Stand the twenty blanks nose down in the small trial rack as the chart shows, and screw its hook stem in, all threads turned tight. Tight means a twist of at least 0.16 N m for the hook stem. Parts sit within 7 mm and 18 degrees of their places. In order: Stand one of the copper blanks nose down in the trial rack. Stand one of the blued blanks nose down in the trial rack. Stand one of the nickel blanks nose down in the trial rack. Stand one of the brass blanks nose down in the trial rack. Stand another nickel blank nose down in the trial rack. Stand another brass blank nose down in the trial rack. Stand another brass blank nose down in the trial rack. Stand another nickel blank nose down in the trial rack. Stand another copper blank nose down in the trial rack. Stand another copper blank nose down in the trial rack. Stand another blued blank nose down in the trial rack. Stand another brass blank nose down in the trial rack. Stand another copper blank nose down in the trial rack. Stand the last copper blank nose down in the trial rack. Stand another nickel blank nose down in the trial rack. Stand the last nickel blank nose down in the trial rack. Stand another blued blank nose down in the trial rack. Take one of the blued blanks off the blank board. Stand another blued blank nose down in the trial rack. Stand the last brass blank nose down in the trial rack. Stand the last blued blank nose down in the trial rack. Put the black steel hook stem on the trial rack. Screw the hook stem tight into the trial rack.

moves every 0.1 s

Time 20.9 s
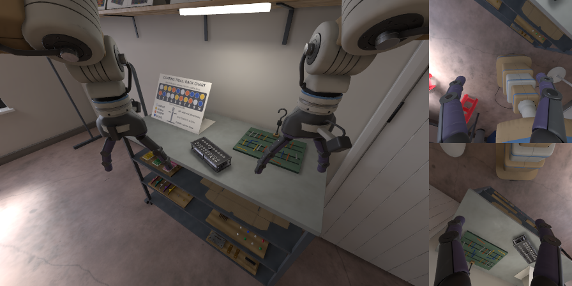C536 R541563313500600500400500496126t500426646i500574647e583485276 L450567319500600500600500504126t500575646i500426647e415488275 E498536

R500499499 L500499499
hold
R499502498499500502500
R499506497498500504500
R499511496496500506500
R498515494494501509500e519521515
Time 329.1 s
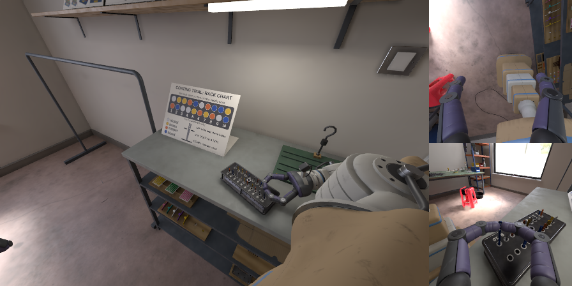C536 R537604329403522492492500600000t500491629i500508630e618550287 L400566261500600499570500571126t500575646i500426647e403489206 E455536

R506505499
R508506499
R505508499
R502509499
R500508499
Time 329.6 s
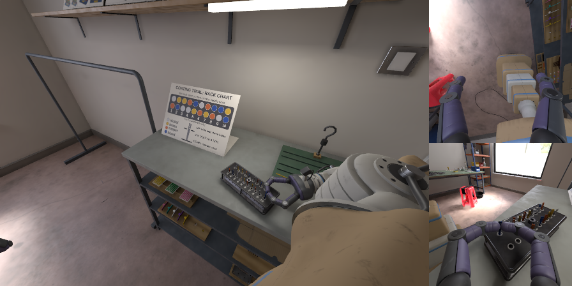C536 R540608330403522492492500600000t500491629i500508630e617551289 L400566261500600499570500571126t500575646i500426647e403489206 E455536

R500505499
R500502499
hold
hold
R500499498
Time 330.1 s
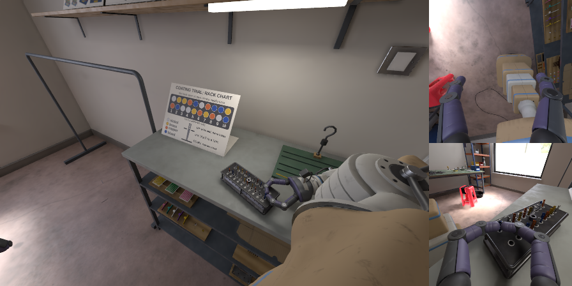C536 R540610330403522492492500600000t500491629i500508630e617551290 L400566261500600499570500571126t500575646i500426647e403489206 E455536

hold
R500499499
Rt500503499i500494497
Rt500501500i500498499
Rt500499500i500501500
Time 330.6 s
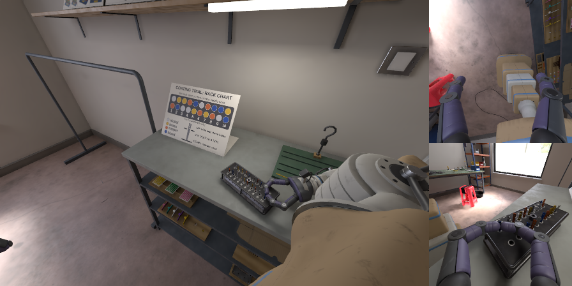C536 R540611330403522492492500600000t500491630i500507630e617551290 L400566261500600499570500571126t500575646i500426647e403489206 E455536

Rt500497499i500504500
Rt500494500i500506500
Ri500507500
hold
Rt500498500
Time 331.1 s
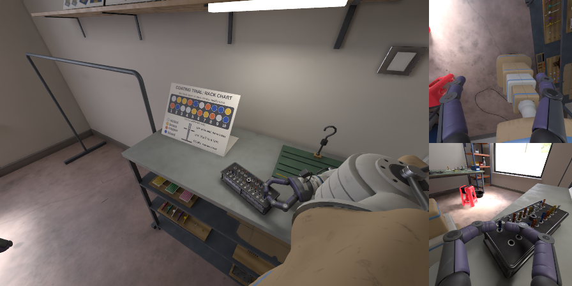C536 R540611330403522492492500600012t500485630i500514630e617551290 L400566261500600499570500571126t500575646i500426647e403489206 E455536

hold
hold
hold
R501495499i500500501
R502491500500500498500
R506487505501500493500
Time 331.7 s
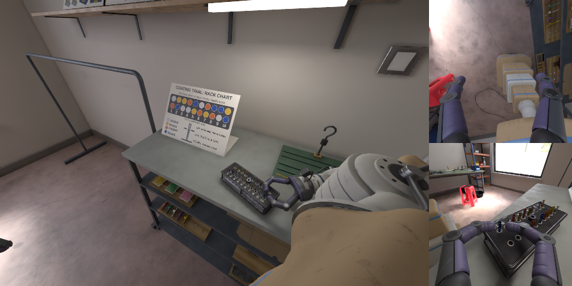C536 R540609330403524492492500600015t500484630i500515631e617550290 L400566261500600499570500571126t500575646i500426647e403489206 E455536

R511484512502500486500
R515485519503500478500
R518488524503499472500
R518492526503499469500e494469520
R518496527504499467500
